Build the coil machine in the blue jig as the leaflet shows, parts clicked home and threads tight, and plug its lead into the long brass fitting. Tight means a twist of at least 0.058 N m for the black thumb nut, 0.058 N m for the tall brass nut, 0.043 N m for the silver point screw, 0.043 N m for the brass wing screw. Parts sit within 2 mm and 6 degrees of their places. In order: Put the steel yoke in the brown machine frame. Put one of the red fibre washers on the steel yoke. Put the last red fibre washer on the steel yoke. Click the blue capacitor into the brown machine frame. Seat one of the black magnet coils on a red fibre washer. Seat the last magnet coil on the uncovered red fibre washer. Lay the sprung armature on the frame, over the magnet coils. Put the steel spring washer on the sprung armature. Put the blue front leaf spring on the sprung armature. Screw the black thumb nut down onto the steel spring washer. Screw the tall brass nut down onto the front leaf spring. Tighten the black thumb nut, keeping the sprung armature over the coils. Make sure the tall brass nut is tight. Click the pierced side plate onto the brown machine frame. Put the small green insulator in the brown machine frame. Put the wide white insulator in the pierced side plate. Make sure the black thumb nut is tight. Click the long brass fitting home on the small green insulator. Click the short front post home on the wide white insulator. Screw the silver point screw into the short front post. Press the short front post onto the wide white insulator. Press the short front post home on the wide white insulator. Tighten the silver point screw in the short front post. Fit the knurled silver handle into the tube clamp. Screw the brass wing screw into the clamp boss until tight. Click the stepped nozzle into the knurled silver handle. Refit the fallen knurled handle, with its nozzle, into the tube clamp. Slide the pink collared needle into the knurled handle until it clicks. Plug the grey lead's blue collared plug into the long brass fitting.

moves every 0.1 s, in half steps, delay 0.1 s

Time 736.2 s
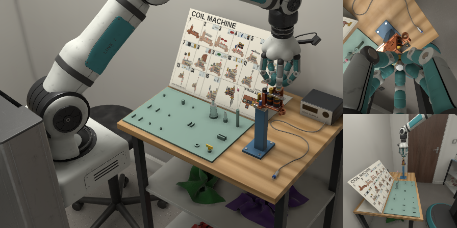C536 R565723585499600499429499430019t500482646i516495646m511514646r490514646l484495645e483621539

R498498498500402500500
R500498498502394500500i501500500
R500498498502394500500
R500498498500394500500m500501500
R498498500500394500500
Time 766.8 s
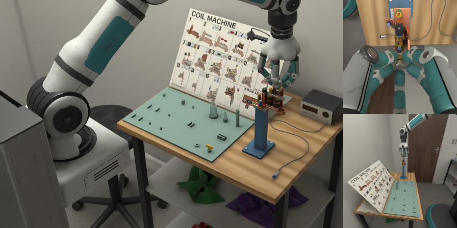C536 R565723584501600500600499510022t500481646i517494646m511515646r489515646l482494647e482620539

R498498498500394500500
R500498498500394500500
R500500498500394500500
R498500498500394500500
R498498498500394500500
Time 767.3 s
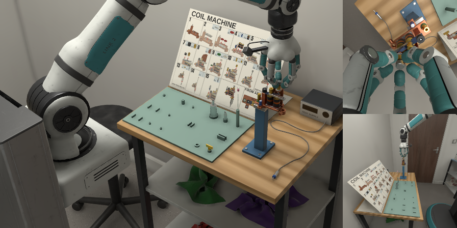C536 R565723585501600500556499583022t500481646i517494646m511515646r489515646l482494647e482620539

R498496498500394500500
R500498498500394500500
R500498498500394500500
R498498498500394500500
R498498498500394500500
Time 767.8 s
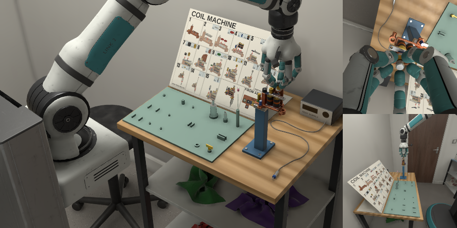C536 R565723585500600501462499592022t500481646i517494646m511515646r489515646l482494647e482620539

R498498498500394500500
R500498498500394500500
R500498498500394500500
R498498498502396500500
R498498498502408500500
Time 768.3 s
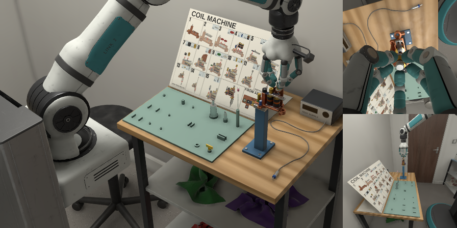C536 R565723584499600500402499520022t500481646i517494646m511515646r489515646l482494647e483621539

R500498498500446500500
R500498498
R498498498500498500500
hold
hold
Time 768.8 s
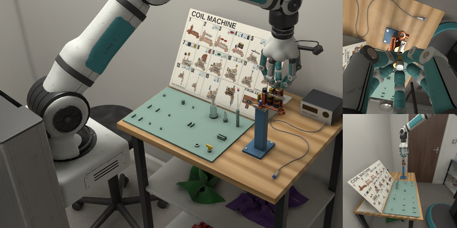C536 R565723584499600500403499477022t500481646i517494646m511515646r489515646l482494647e483621539

Rt500501500i499501500m499498500r501499500l502501500
Rt500504500i496501500m497496500r503497500l505502500
Rt500504501
Rt500504501i496501501m497496500r503496500l505502500
Rt500504500i496502500m497496500r503496500l505502500
Rt500505500i496502500m497496500r503496500l505502500
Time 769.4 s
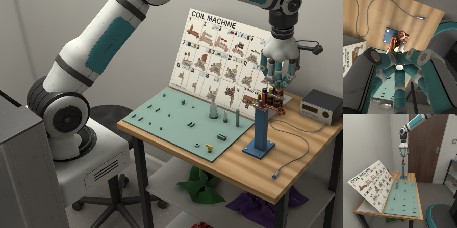C536 R565723584499600500403499477013t500486647i514495647m508511647r492512647l487496647e483621539

Rt500502500i495502500m499499500r503496500l501500500
Rt500502498i496501498m498497497r502497498l505501497
Rt500506496i492502495m495493495r505493495l510503494
Rt500509495i489504492m492490493r507491492l513504492
Rm493490494
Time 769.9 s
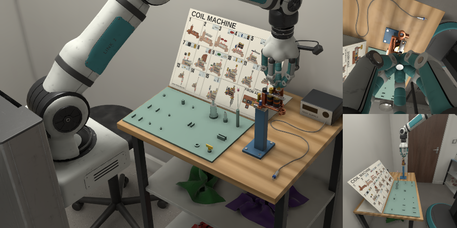C536 R565723584499600500403499477009t500487647i512496647m507510647r493510647l488496647e483621539

hold
Rt500507496
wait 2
R500498498500508500500
R500498498500522500500
R498498498500554500500
R498498498500586498500
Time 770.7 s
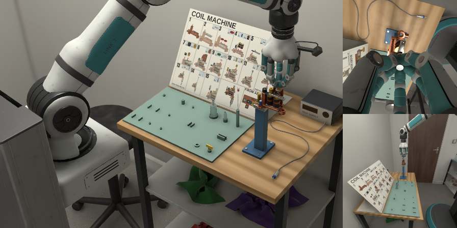C536 R565723585499600500400499497008t500488646i512496646m507510647r493510646l489496647e483621539

R498498498500600498500
R498498498500604500500i489503494r505491495
R500498498500604500500
R500498498500604500500
R498498498500604500500
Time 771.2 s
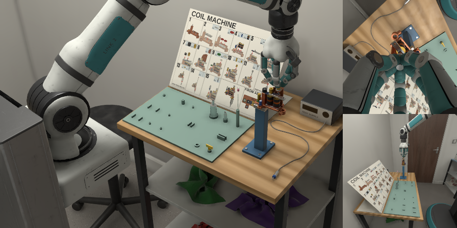C536 R565723585500600500439500579008t500488646i512496647m507510647r493510646l489496647e482620539

R498498498500606500500
R500498498500606500500
R500498498500604500500
R498498498500604500500
R498498498500604500500
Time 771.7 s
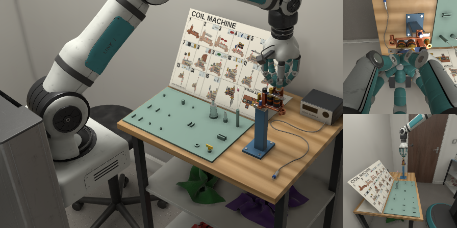C536 R565723585500600500521500598008t500488646i511495647m508509647r494510646l488497647e482620539

R498498498500604500500
R498498498500606500500t500506497i491506495m492494495r503492496l510501495
R498498498500606498500t500505497i493506495m492496495r500492496l509499496
R498498498500604498500i494507496m491497496l509496496
R498498498500604500500i495508496m490498496r499491496l510495496
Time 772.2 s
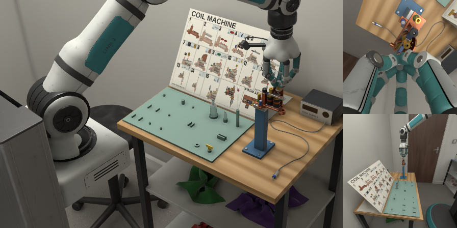C536 R565723585501600500592499538008t500488647i510494646m509507646r495511646l488499647e482620539

R500498496500606500500
R500498496500606500500
R498498498502606500500
R498498498502606500500t500506497i494509495m489497495r500490496l511498495
R498498498500606500500t500505497i495508496m491497496r499491496l511498495
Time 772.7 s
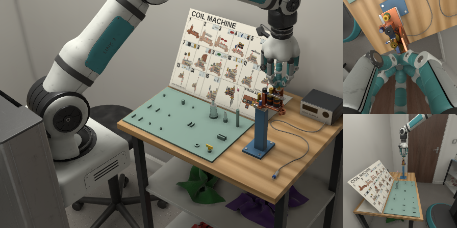C536 R565723585500600500578500438008t500488646i511495646m508509647r494511646l488496647e482620539

R500498498500600500500r500491496
R498498498500566500500l510499495
R498498498500526500500
hold
Rt500506497i492506495m490495494r502490495l511501494
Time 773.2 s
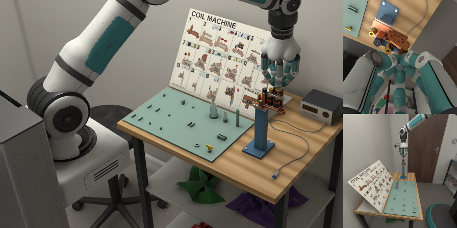C536 R565723585500600499540499408009t500488646i512497647m508509647r493510646l489495647e482621539

R498498496500506500500t500507496i491506493m489494493r503489494l513502492
R498498496500540500500
R498498498500578500500i491506494l512503493
R498496498500600500500r503489494
R498496498500606498500
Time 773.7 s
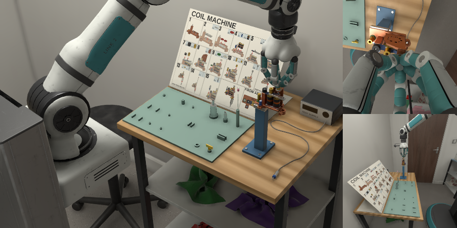C536 R565723585499600499493499400008t500488646i511496646m508509646r494511646l488497647e483621539

R498498498500606498500m488495494l513499493
R498498498500606500500t501506497i493507495m489496495r501489495l513497494
R500498498500580500500t501507497i492509495m487496494r501488495l514496493
R500498498500538500500t501506497i494508495m489497495r500489495l513495494
Ri495508496m490498496r500491496l511496495
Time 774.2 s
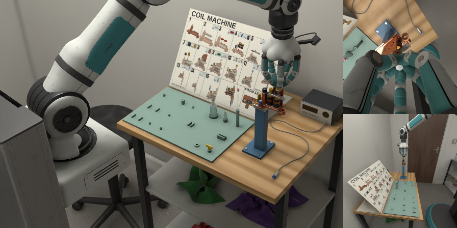C536 R565723584499600499427499431008t500488646i511495646m508509646r494510646l488498647e483621539

Ri494509495m490497495r500489495l513495494
Ri492506495m491494495r502490495l513498494
Rt500503499i496503498m496497498r500495498l506498498
Rt500499500i500499500m501499500r501500500l500501500
Rm501500500r500501500l499500500
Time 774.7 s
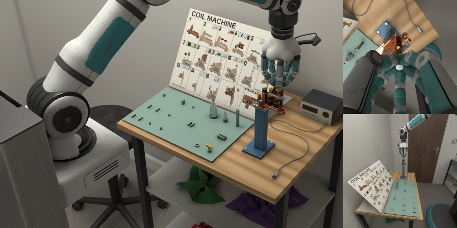C536 R565723584499600500427499431009t500487647i512496646m507510647r493510646l488497647e483621539

Ri501499500
Rt500499499m501500499r499501499l499499499
R498498498t500498499i502499499m501501499l499499499
Rt500495500i504499499m503504499r497504499l496498499
Rt500497500i504499500r498503500
Rl496498500
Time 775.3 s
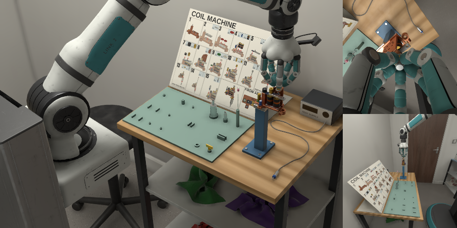C536 R565723584499600499427499431018t500482646i515494646m510513646r491514646l484496646e483621539

Rm501502501r498501501l498498501
R498498498500472500500t500499501m500501501
R498498498500430500500l500499500
R500498498500404500500
R500498498500398500500i501500500
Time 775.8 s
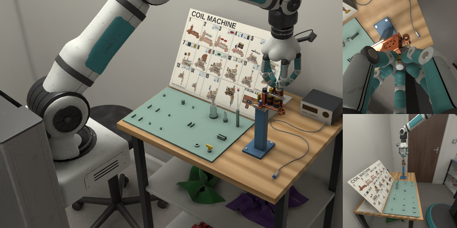C536 R565723584500600499462499408021t500481647i517494646m511515647r489515646l482494647e483621539

R498498498500396500500
R498498498500394500500
R498498498500410500500
R500498498502450500500
hold
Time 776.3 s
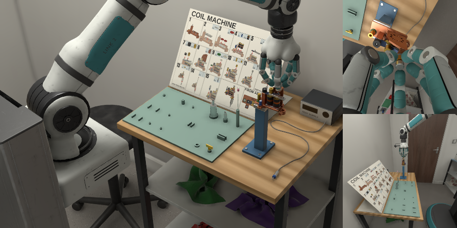C536 R565723585500600499538499407021t500481647i517494646m511515647r489515646l482494647e482620539

hold
hold
Rt500504500i498501501m498498500r501498500l503501500
Rt500506500i496502501m497496500r503496500l505501500
Rt500506500i496502500m497496500
Rt500506500i494502500m496495500r503496500l505501500
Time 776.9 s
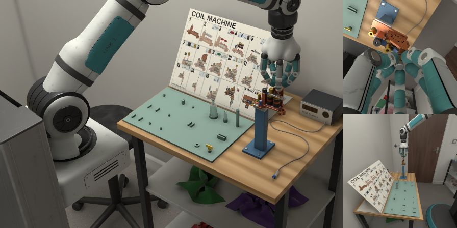C536 R565723585500600500540500408013t500486647i515495647m509512647r491512647l486495647e482620539

Rt500501500i494502500m496495500r503496500l505502500
Rt500500499i495502500m496495500r503496500l505502500
Rt500505498i495502498m497496498r502496498l504501498
R498500498t500516492i483506488m489485488r510486489l517506489
Rt500524485i471510477m482476476r517477478l528510477
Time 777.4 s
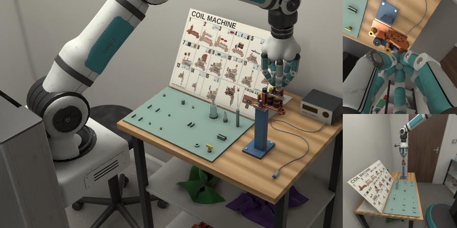C536 R565723584500600500540500408009t500487648i512496648m507510648r492510648l488496648e482620539

Rt500527481i467511471m479471470r520472472l533511471
hold
hold
R498498496500528500500l532509473
R498498496500550500500
R498498498500538500500
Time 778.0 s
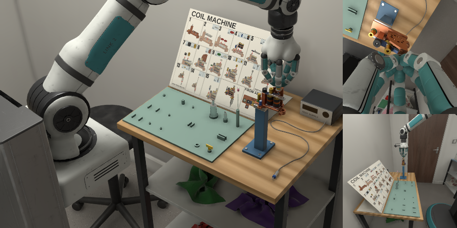C536 R565723585500600500527500404006t500489647i510496647m507508647r494510646l489497646e482620539

hold
Ri469513472m477474471l533506473
hold
R500498498500504500500
R500498498500520500500
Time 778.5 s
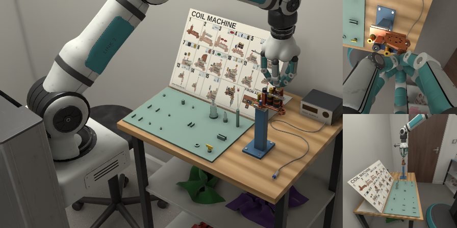C536 R565723585500600500516500401006t500489647i510496647m508508647r495510646l489498646e482620539

R498498496500534500500t500525482m477474471r517472473l533505473
R498498498500526500500
hold
Ri469514472m475476471r515471474l533503474
hold
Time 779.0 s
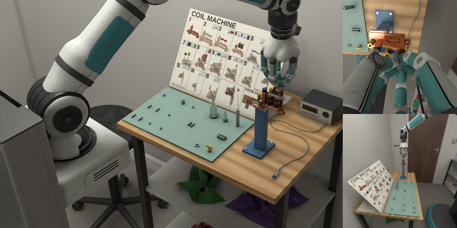C536 R565723585500600500499500400006t500489647i510495647m509507647r496510646l489498646e482620539

R500498498500502500500t500520487i475511480m481479479r512478481l526504481
Rt500507497i491504495m493493495r505492495l510501495
R500498498500504500500t500499500i500499500m501500500r501500500l500501500
Rr500501500l499500500
Rt500499499i500500499m500500499
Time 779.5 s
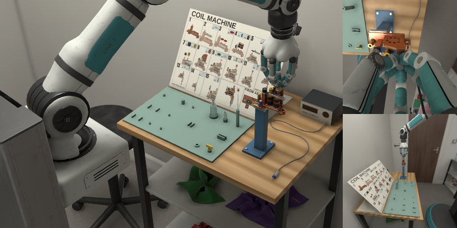C536 R565723585500600500498500400010t500487648i512495648m510509648r495512647l488498647e482620539

Ri500500499m500500499r500500499l500499499
R498498498t500498499i502500499m501502499r499502499l498499499
Rt500495499i505499499m503506499r495505499l494497499
Ri505500500m502507500r494505500l494496500
Rt500499500i502501500m499503500r497500500l499498500
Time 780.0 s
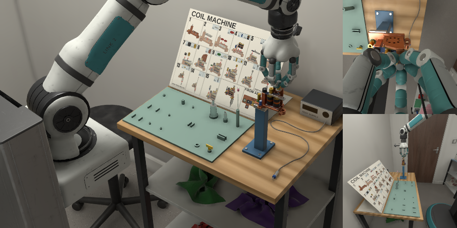C536 R565723585500600500497500400017t500483646i514494646m511512646r492515646l484496646e482620539

Rt500500501i501501500m499501500r499499501l500499501
hold
Rl501500500
Rl501500500
Rt500500499
hold
Rt500501499
Rt500505500i497501500m498498500r502497500l503501500
Rt500504500i496501500m497497500r502496500l505501500
Rt500504500m497497500r503496500
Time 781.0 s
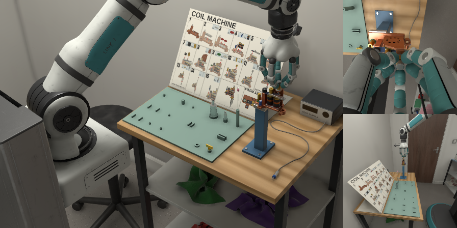C536 R565723585500600500497500400015t500486646i514495646m510513646r491513647l485495647e482620539

Rt500505500i496501500m497496500r503495500l505502500
Ri496502500m497496500r503496500l505502500
Rt500501500i499500500m500499500r501499499l501501499
Rt500511493i485505490m491487490r510486489l516505489
Rt500520485i473509478m483477478r517476477l528509477
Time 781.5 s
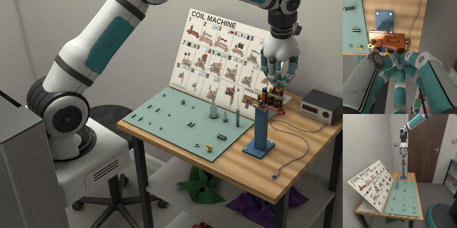C536 R565723585500600500497500400010t500488648i513496647m508511647r493511648l488496648e482620539

Rt500526480i466511470m479471470r521470469l535511469
Rm480472471l533511470
Rt500524482i468510472r520471471l533511471
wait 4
R500496496
R500494496
hold
hold
R500494496500544500500
R500494496500578500500
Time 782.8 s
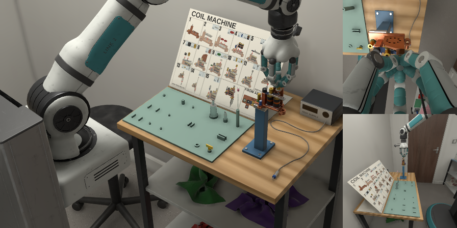C536 R565723585500600500494500400006t500489646i511496646m507509646r494509646l490497646e482620539

R500494496500560500500i468512472m479474472l533509472
R498498498500524500500
R500500498
hold
hold
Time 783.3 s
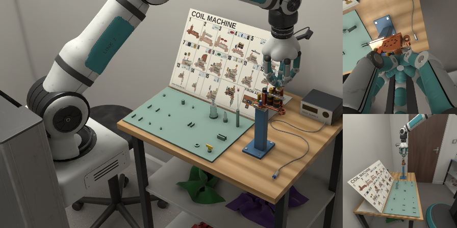C536 R565723585500600500460500408006t500490646i511496646m508509646r495510646l490497646e482620539

hold
R498498496500520500500
R498498496500536500500
R500498498500526500500i469513471m478474471r518470471l533507472
R500498498500510500500
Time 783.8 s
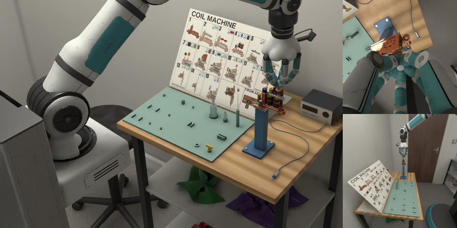C536 R565723585499600500445500416006t500490646i511496646m508509646r495510646l490497646e482620539

hold
hold
hold
hold
hold
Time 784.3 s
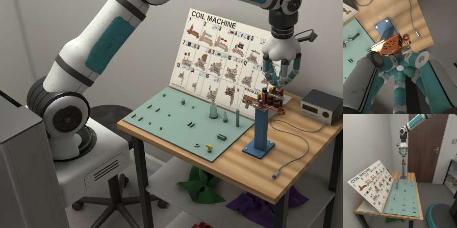C536 R565723585499600500445499417006t500490646i511496645m506509645r493509646l490496646e483621539

R498500498
Ri469512472m479473472l532509472
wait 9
Rm480473472l532510473
hold
hold
hold
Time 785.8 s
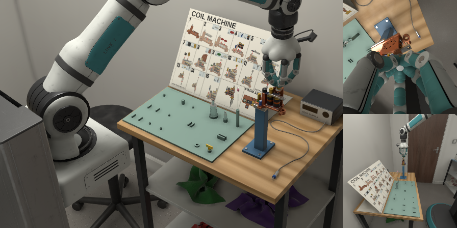C536 R565723585499600500445500417007t500489646i511496646m507510646r493510646l489496646e483621539

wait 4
Rt500517489i478508484m486481484r514479483l523507484
Rt500504498i494502497m496495497r504495497l506502497
Rt500499500i501500500m500501500r500501500l499500500
hold
Rt500500499i500500499m500500499r500500499l500500499
Rt500500499i500500499m500500499r500500499l500500499
Rt500497499i503499499m502502499r498502499l497499499
Rt500496499i504499499m502503499r497503499l496498499
Rt500496500m502503500
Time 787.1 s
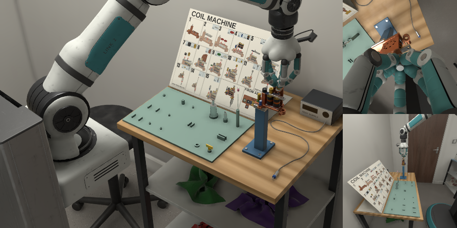C536 R565723585499600500445499417014t500485645i515495645m509513645r491512646l486495645e483621539

Ri502500501m501502501r498502501l497499501
Rm501501501
Rt500499501
Ri501500501
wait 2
R500496498500492500500m501500501
R500494498500480500500
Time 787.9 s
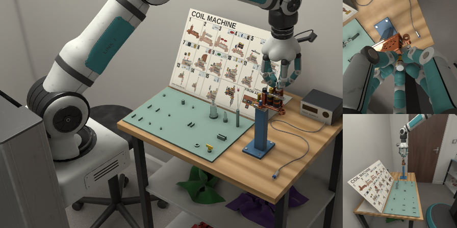C536 R565723585499600500446499416020t500482646i517495646m511515646r489515646l483494646e483621539

R498496498500454500500
R498498498500430500500
R498498498500420500500
R498498498500418500500
R498498498500416500500
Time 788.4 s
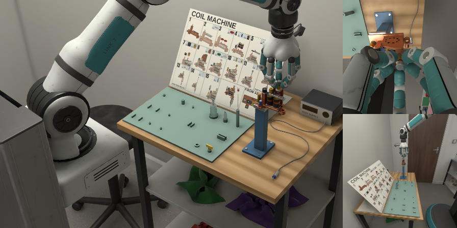C536 R565722585500600499503499400021t500482646i517495646m511515647r489515646l483494646e482620539

R500498498500422500500
R500498498500452500500
R498498498500482500500
hold
hold
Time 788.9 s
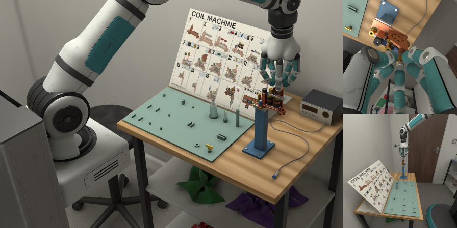C536 R565722585500600499540499408021t500482646i517495646m511515647r489515646l483494646e482620539

Rt500501500i498500500m498498500r501499500l501501500
Rt500505500i495501500m496496500r503496500l504502500
Rm496496500
Rt500505500i495502500m496495499r503496500l504501500
Rt500505500i495502500m496495499r503496500l505501500
Rt500501500i495502500m499499500r503496500l505501500
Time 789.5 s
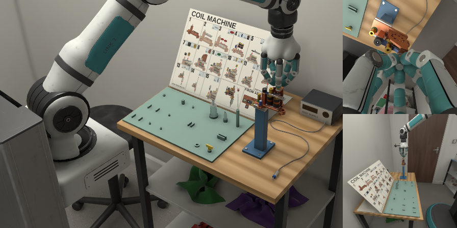C536 R565722585500600499540499408011t500487647i513496647m508511647r492511647l487496647e482620539

Rt500501499i498501499m499498499r502498499l501500499
Rt500510493i485505490m491487490r509488490l513504491
R500500498t500520487i474508479m483477479r516478479l525508480
Rt500525482i467511471m479471471r520472471l532511473
Rt500524484i468510473m480472473r520473473
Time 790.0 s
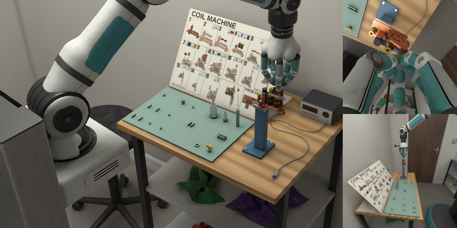C536 R565723585500600499540499408007t500489646i510497646m506509646r493509646l489496646e482620539

Rl530511475
Rt500523484
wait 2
R498500498
R498504498
R498506498
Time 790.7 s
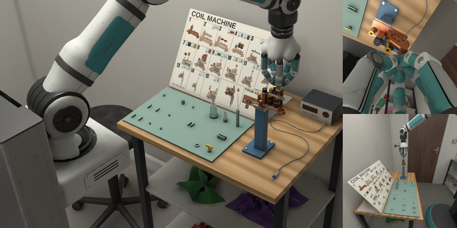C536 R565723585500600499540499408006t500489646i510496646m506509646r493509646l489496645e482620539

R498506496
R498510496
R498512498
R498514498
R498516496
R498520496
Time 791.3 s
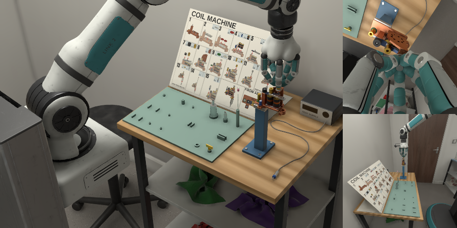C536 R565723585500600499540499408006t500489646i510496646m506509646r493509646l489496645e483621539

R498520498
hold
R500518498
hold
hold
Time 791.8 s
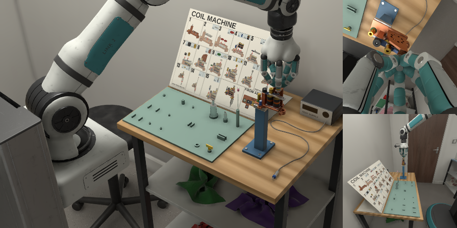C536 R565724584501600499540499408006t500489646i510497646m506509646r493509646l489496645e483621539

R500512498
R500508498
R498502498
R498498498
hold
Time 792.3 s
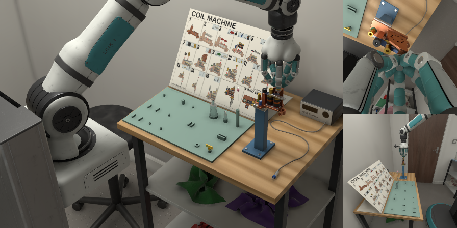C536 R565723585500600499540499408006t500489646i510496646m506509646r493509646l489496645e483621539

hold
R498496496
R498492498
hold
hold
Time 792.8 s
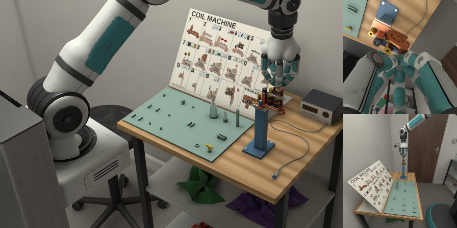C536 R565723585500600499540499408006t500489646i510496646m506509646r493509646l489496645e482620539

hold
R500494496
R500492496
R498490498
R498490498
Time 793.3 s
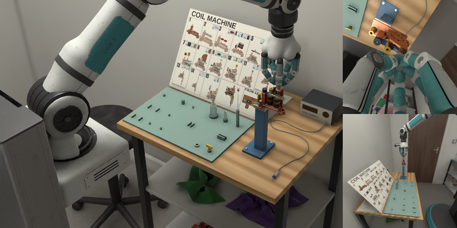C536 R565722584500600499540499408006t500489646i510496646m506509646r493509646l489496645e482620539

hold
hold
R500502498
R498504498
R498506498
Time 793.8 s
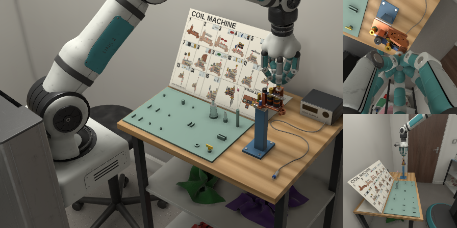C536 R565721585500600499540499408006t500489646i510496646m506509646r493509646l489496645e482620539

R498506498
R498506496
R498504496
hold
hold
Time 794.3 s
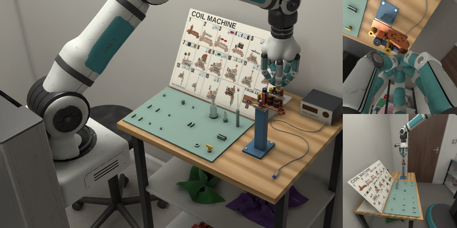C536 R565723585500600499540499408006t500489646i510496646m506509646r493509646l489496645e482620539

R500502498t500524482i468511471m480471470r521472471l532511472
R500506498
R498508498
R498510496
R498512496
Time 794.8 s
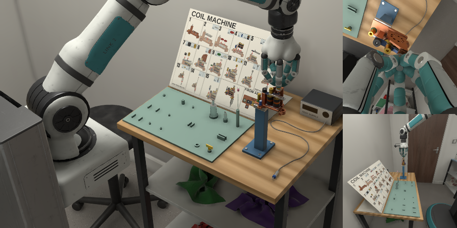C536 R565723585500600499540499408006t500489645i510497646m506509646r493509646l489496645e483621539

R498516498
R500516500
R500518500
R500520498
R500522498
